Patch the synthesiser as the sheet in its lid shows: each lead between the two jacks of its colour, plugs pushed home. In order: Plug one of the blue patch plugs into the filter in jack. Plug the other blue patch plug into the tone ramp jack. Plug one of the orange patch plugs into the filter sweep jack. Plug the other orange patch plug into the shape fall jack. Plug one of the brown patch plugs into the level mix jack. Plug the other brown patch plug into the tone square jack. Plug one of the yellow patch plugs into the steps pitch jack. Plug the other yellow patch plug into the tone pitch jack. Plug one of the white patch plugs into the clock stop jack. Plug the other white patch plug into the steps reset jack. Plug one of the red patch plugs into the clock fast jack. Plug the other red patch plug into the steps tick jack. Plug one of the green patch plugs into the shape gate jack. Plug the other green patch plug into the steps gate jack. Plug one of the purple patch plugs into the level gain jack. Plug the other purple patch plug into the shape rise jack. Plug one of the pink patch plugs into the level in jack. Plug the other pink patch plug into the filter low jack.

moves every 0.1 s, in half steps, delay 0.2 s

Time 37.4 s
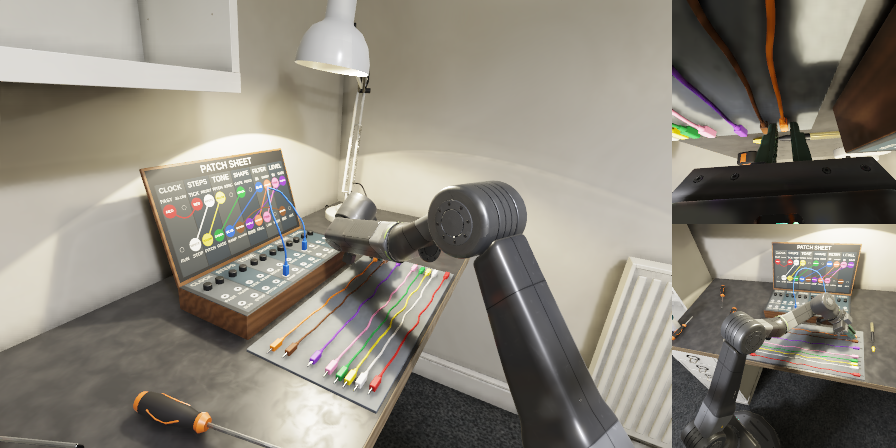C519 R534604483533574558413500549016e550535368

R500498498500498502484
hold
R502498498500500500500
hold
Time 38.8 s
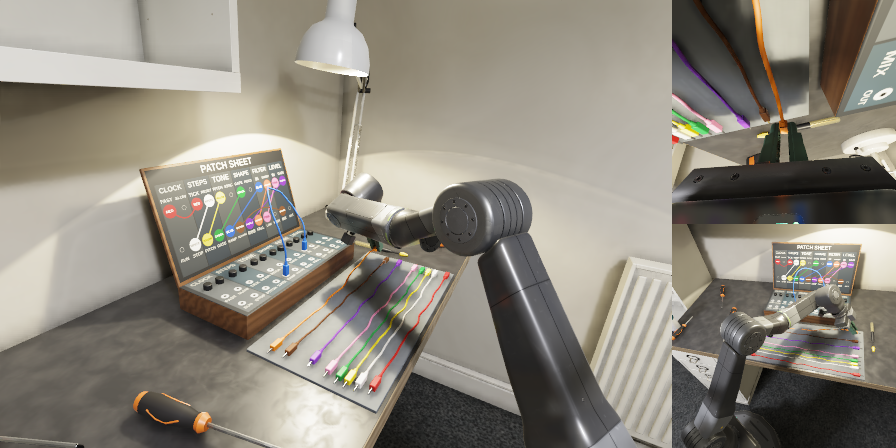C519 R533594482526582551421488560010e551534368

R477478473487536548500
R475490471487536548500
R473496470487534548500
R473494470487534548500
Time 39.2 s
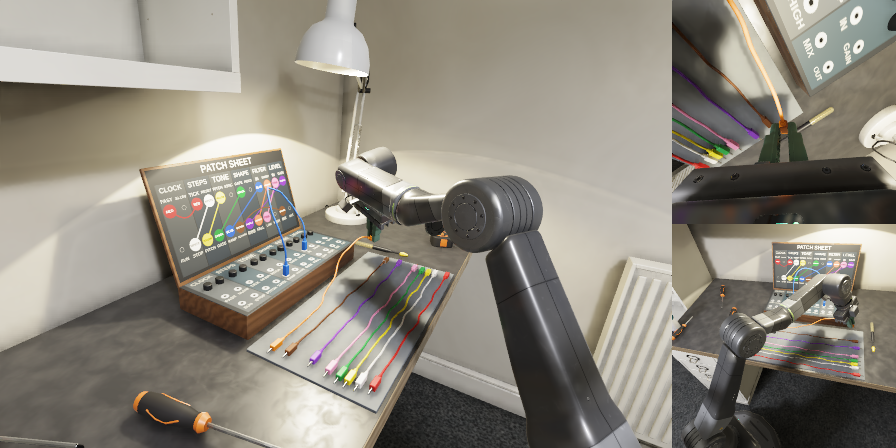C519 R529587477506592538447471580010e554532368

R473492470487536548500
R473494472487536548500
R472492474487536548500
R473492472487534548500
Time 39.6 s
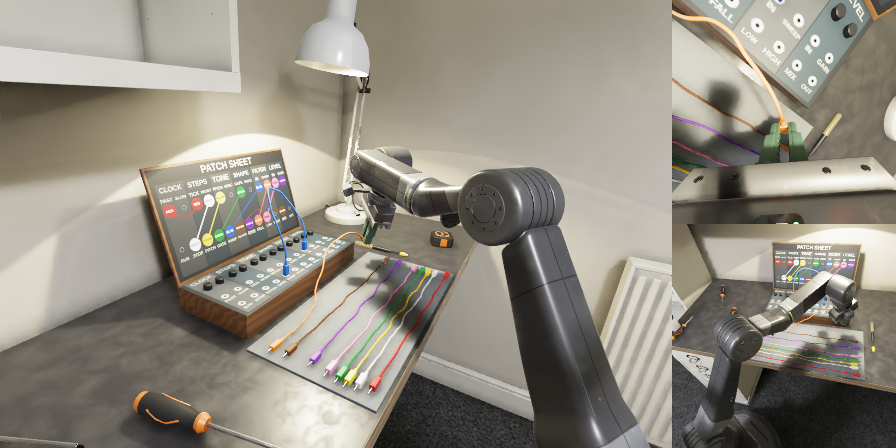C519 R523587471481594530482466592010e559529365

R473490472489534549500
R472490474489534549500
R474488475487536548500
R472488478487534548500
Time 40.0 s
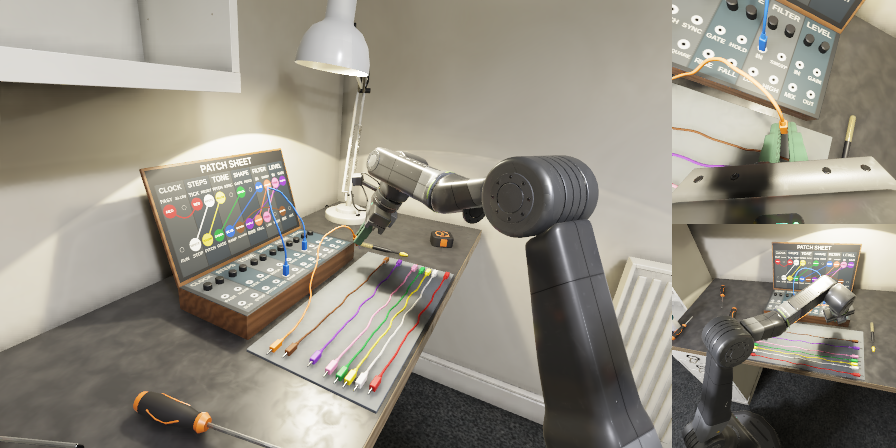C519 R517585466457585530517475595010e564523359

R452490493487532544500
R431496511489528537500
R410502533493516523500
R405506547
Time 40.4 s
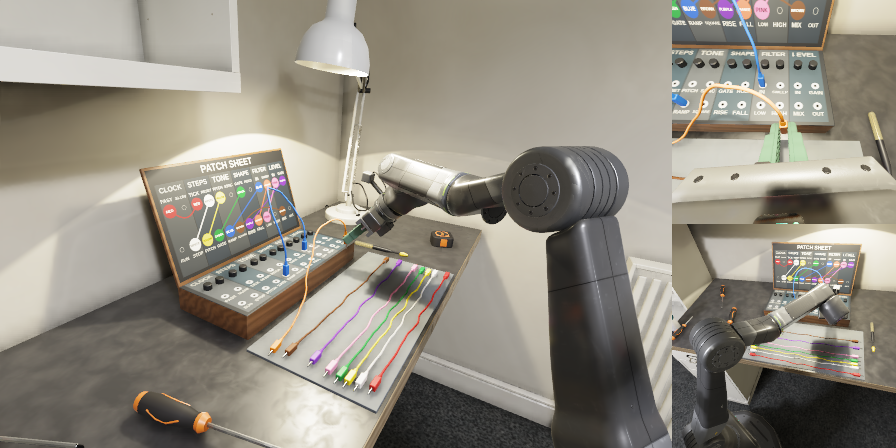C519 R508583463439571535546495589010e568520354

R420506544
R443502532
R473498515
hold
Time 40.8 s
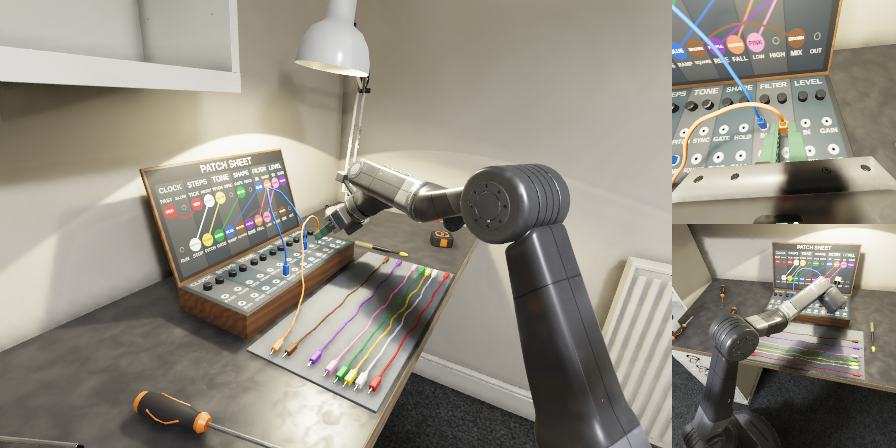C519 R490585472436567537550500587010e559527362

R500496498
R500498498
R500500498
R500506498500502500500
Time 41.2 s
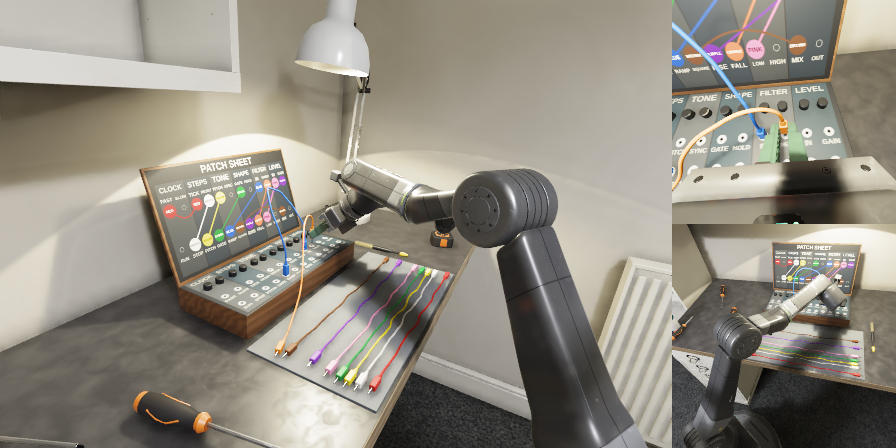C519 R488585473435567537550500587010e557529364

R498512500
R498516500
R500516500500500498500
R500512498
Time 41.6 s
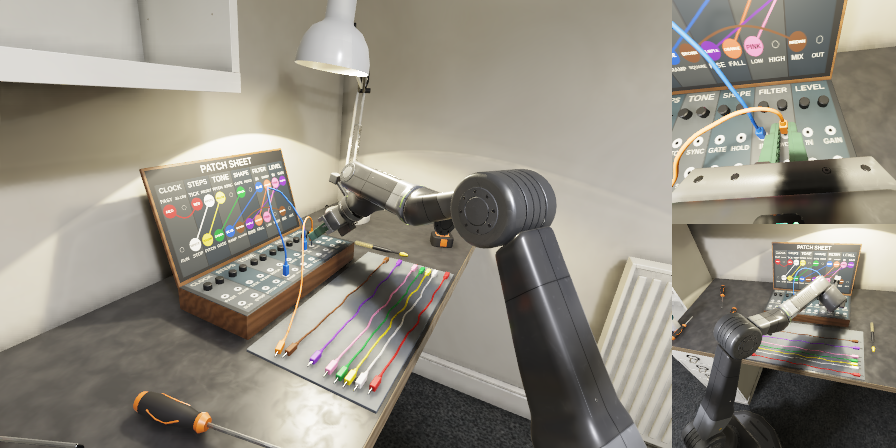C519 R488587474436567538551500586010e556529365

hold
hold
hold
R500514500498500498500
R498526500
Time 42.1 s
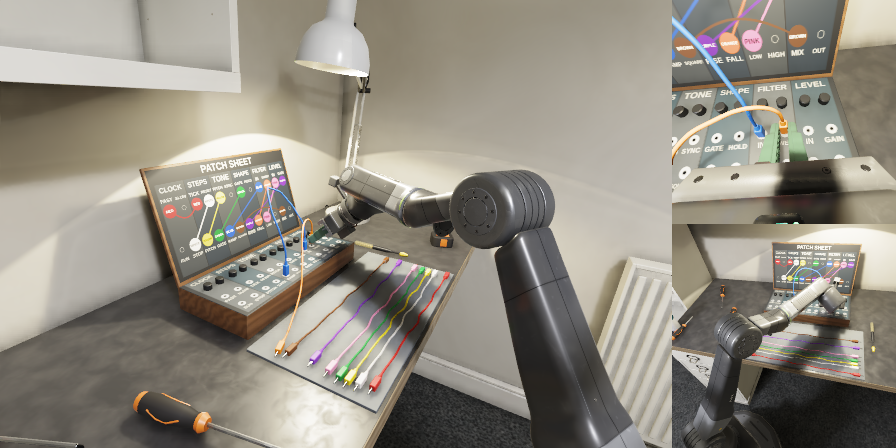C519 R488588474436567538551500586010e556530365

R498530500496500497500
R498532502497500495500
R498528500
hold
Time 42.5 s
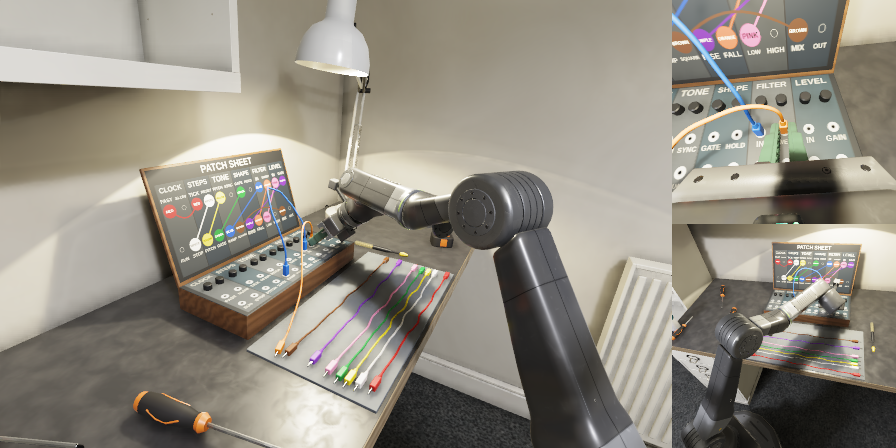C519 R488590474436567537551500586010e556530366

hold
R498514500497500495500
R500504500498500498510
R500500500500500498507
hold
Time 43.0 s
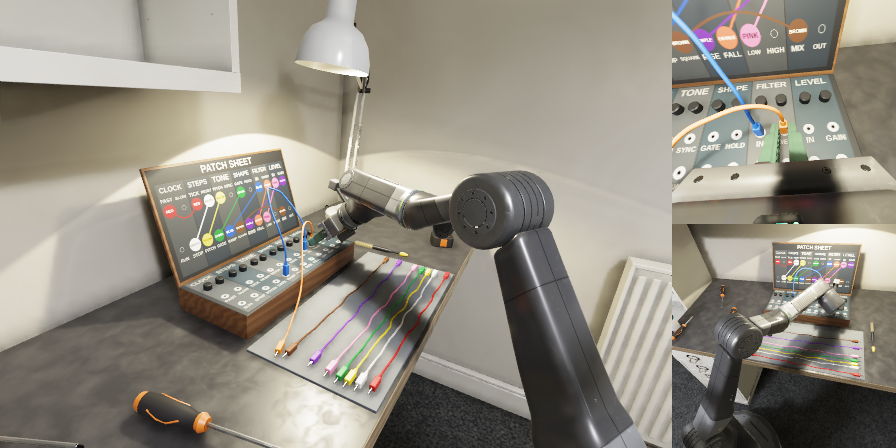C519 R488590474436567538551499586010e556530365

hold
R503494494
R519478485
R536460474498502500500
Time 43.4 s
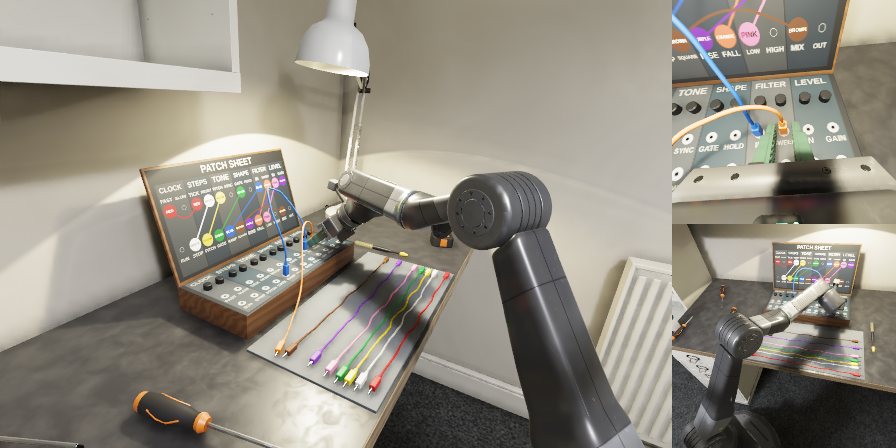C519 R488591474437567538551499586020e555530365

R553440455494504499500
R557436438485510495500
R533460425472520488500
R502492417458528484500
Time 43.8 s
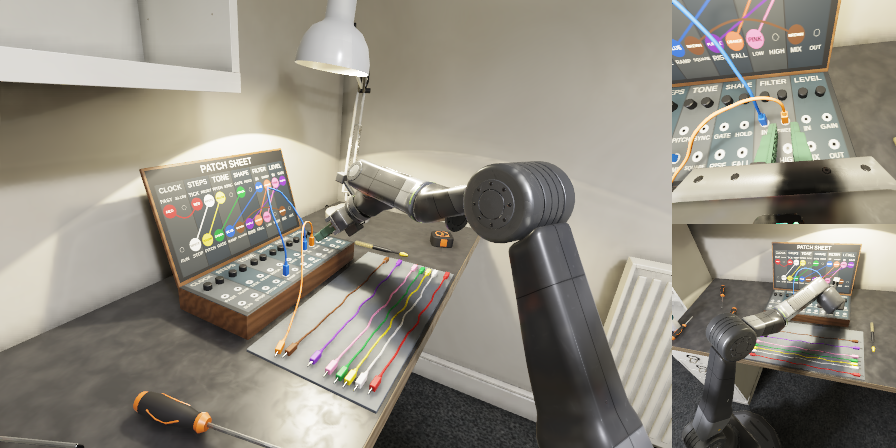C519 R494583469438568538552500585017e560525359

R484510413450532482500
R482512413449534482500
R480510413449534480500
R480510413451534480500
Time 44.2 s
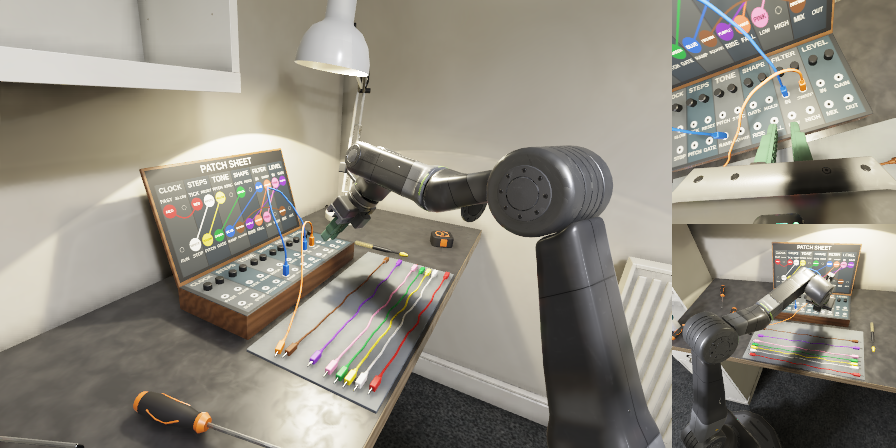C519 R497579452451583527567516572017e561519350

R481510411450534482500
R479508410449534482500
R479508410449532482500
R478508412449532482500
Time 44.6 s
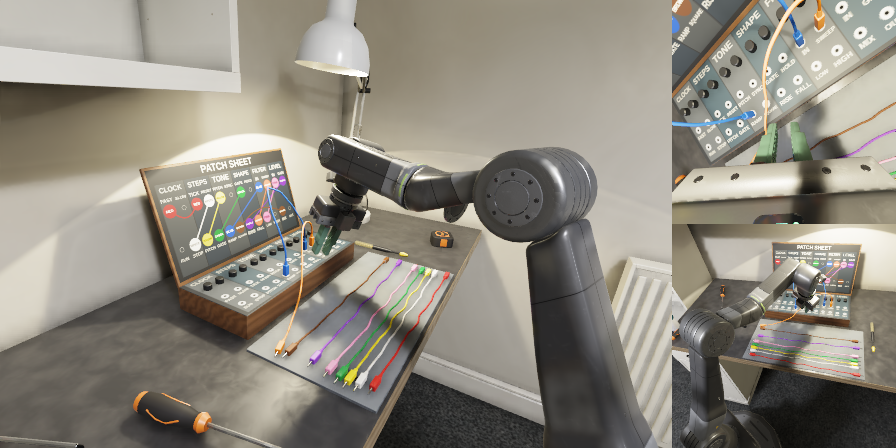C519 R493581434467594505585527545017e555520348

R477504410449534482500
R477504410449534482500
R476508412450532484500
R478516416450532484500
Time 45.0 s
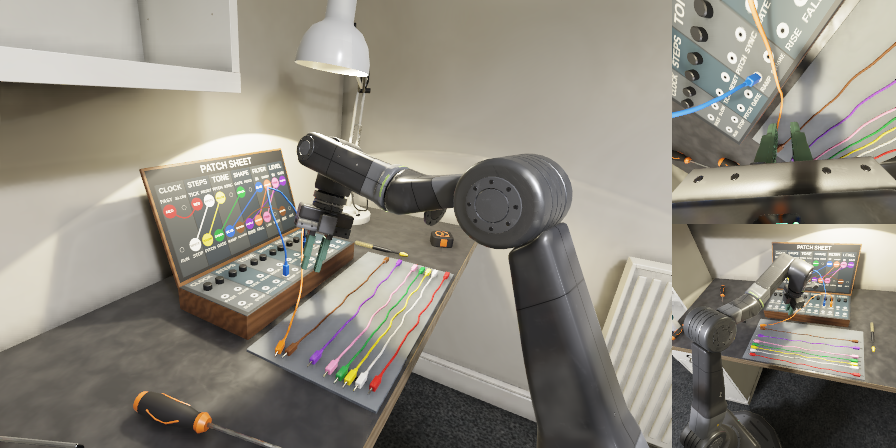C519 R489583415478595477596525512017e550523349

R480536427450532482500
R483556442454530485500
R491564464463524489500
R497554483477516493500
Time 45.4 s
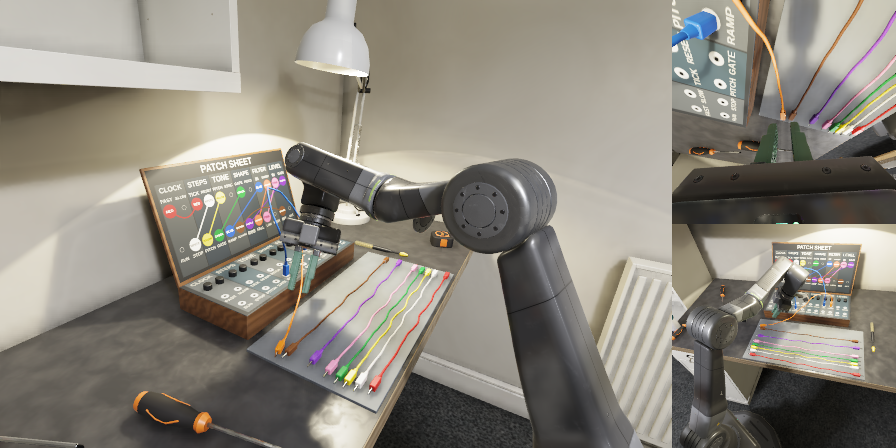C519 R484587398481584449598511482017e547525350

R499532494489508496500
hold
hold
hold
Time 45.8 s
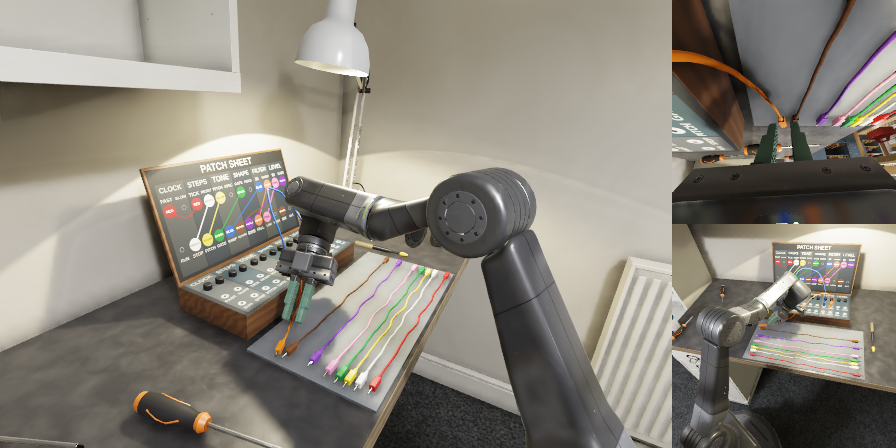C519 R483598393479575437595500468017e545528354

R495504495500490502500
R488510489500480502500
R485520485500480500500
R489524482500486500500
R492522476
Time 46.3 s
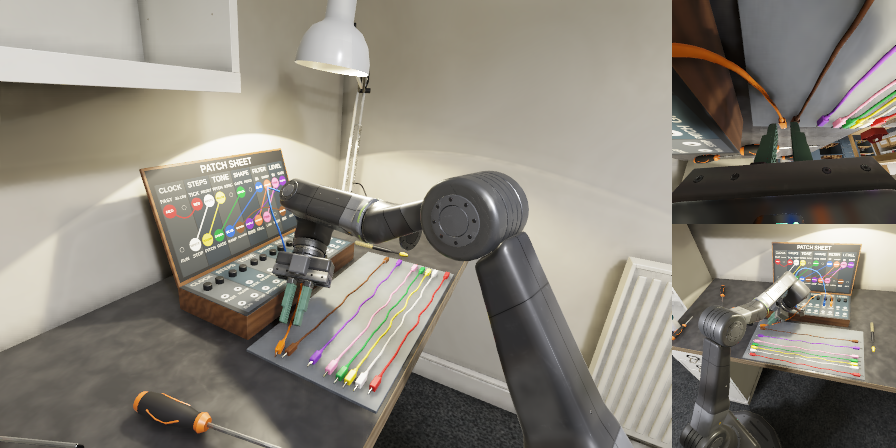C519 R481599392483574435597500475017e542530355

R496514471
R496504467
R496500471
R498500481
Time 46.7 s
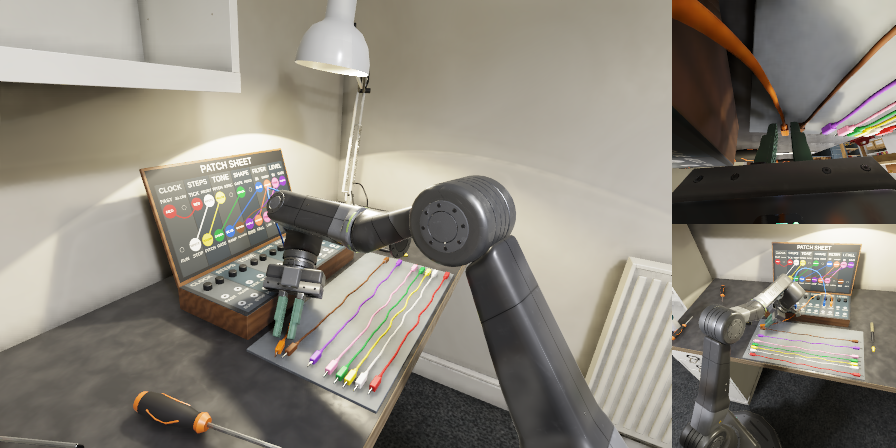C519 R479604387487574434598500481017e540530354

hold
hold
R502498500500500500483
hold
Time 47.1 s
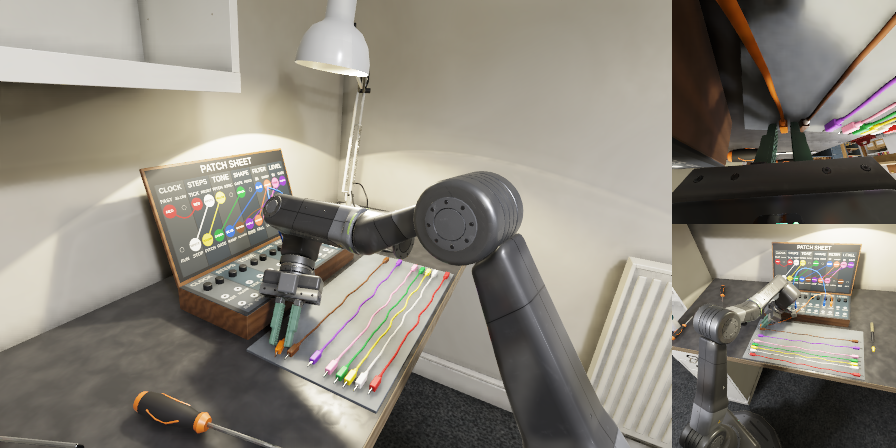C519 R478604383487574434598500481017e540529351

hold
hold
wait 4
R501486504509494506500
R502472509520486510500
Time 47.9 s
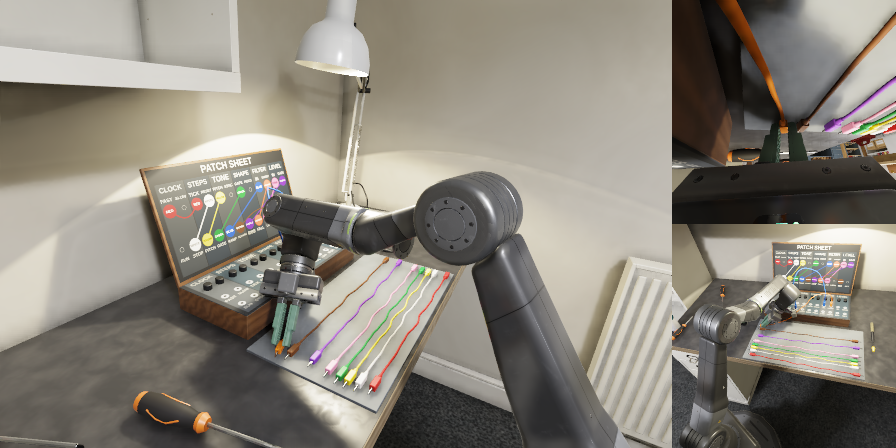C519 R478604383487574434598500481010e540529352

R504456513534478515500
R503448517541474518500
R502440521545472521500
R500438520547470521500
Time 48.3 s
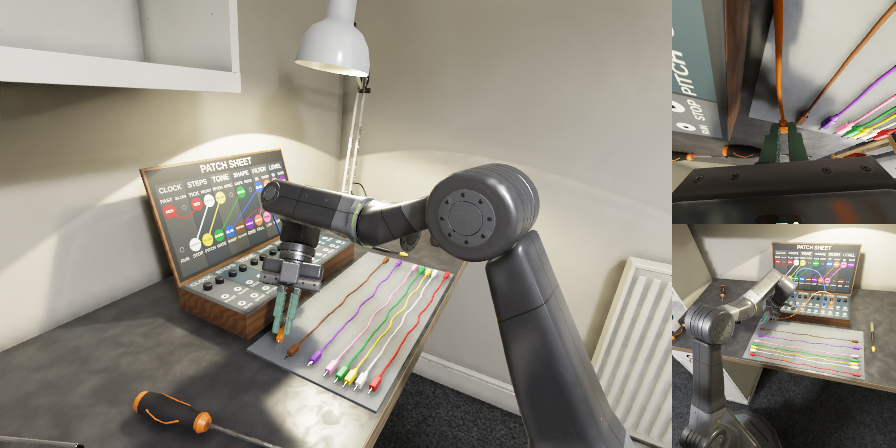C519 R479598385487584447599511493010e542526347

R500436520549470522500
R500434520549470522500
R500434522549470522500
R498434522547472521500
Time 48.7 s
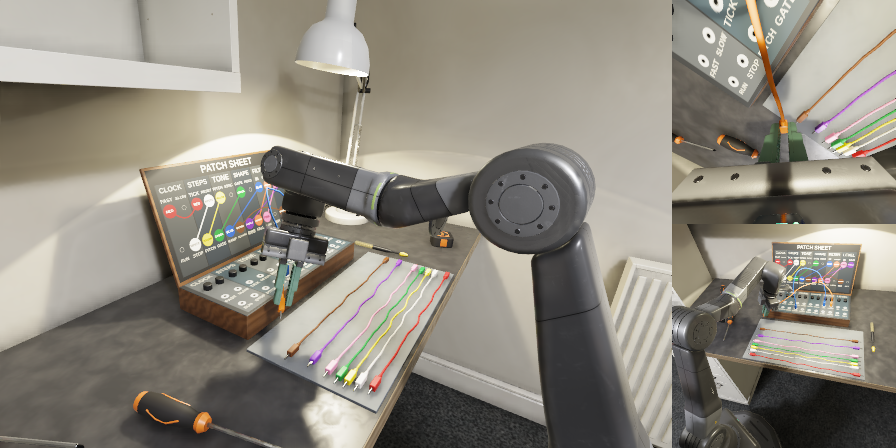C519 R478585390482595474595524521010e549518337

R499434524547472521500
R504440531547470521500
R515458550549470522500
R527480570547472521500
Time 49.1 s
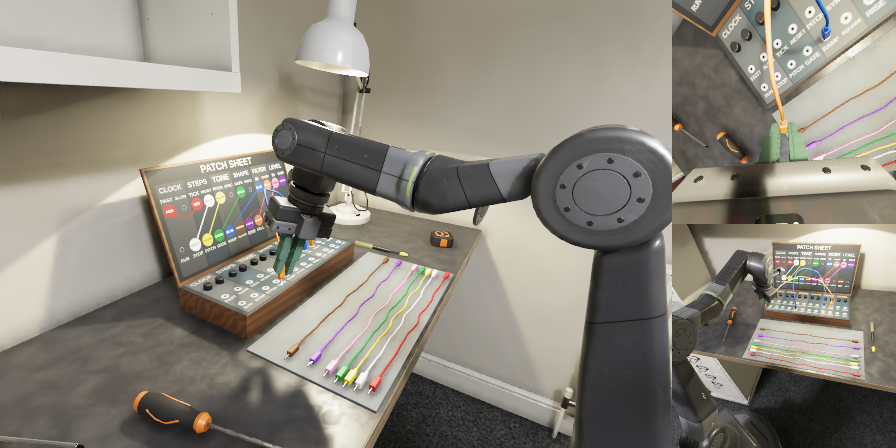C519 R478571395469595502583526550010e559512327

R541506592539476518500
R551528604534478515500
R554542608530482514500
R555544606530482514500
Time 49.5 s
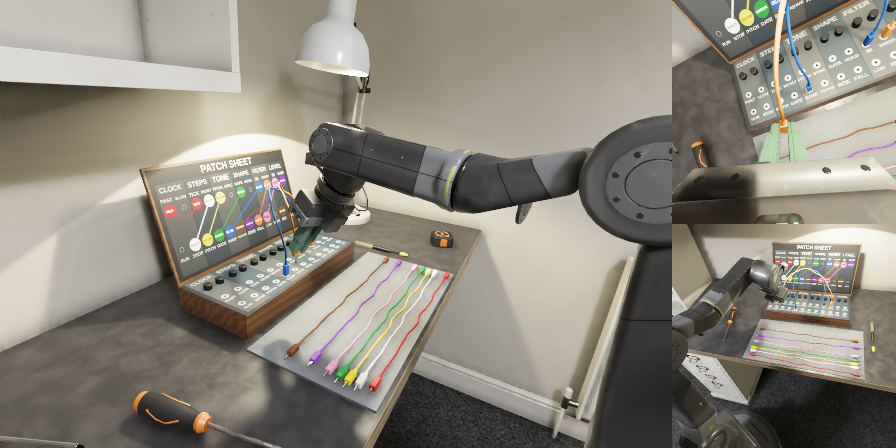C519 R484569412453585523567517572010e567510324

R553542606530482514500
R547540605528484512500
R517538601524486511500
R482534592519490508500
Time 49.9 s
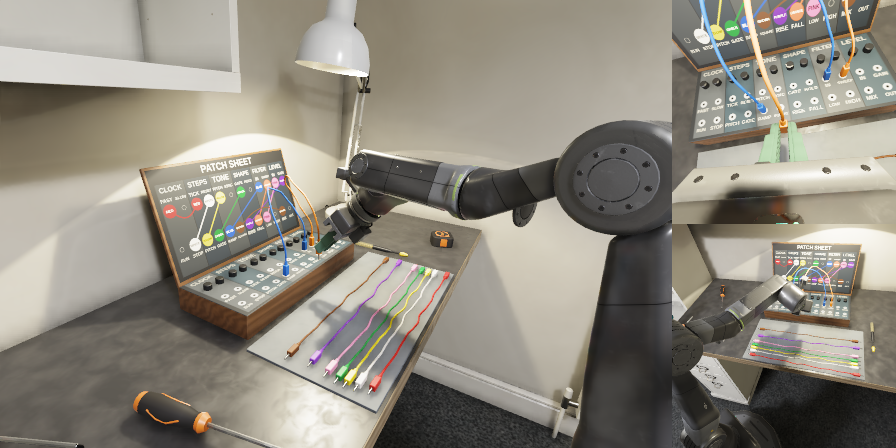C519 R495578435441574533555507583010e569511332

R461524566509494504500
R458510537504498501500
R471500513
hold
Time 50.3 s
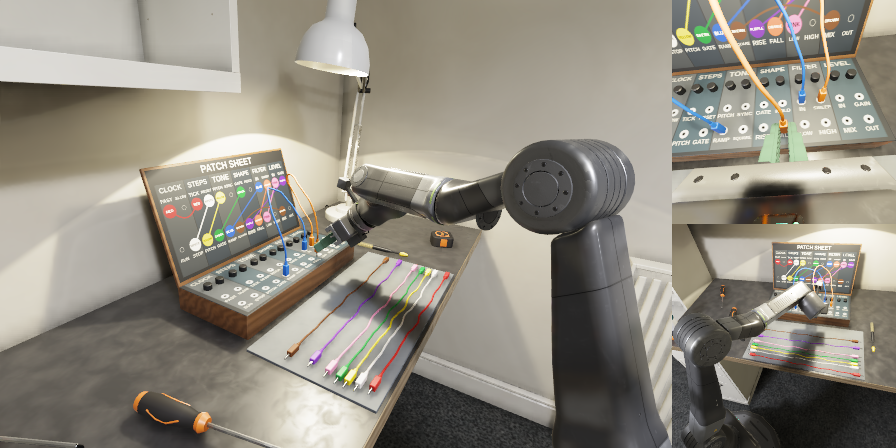C519 R491585452436568536550501587010e564517346

hold
hold
hold
hold
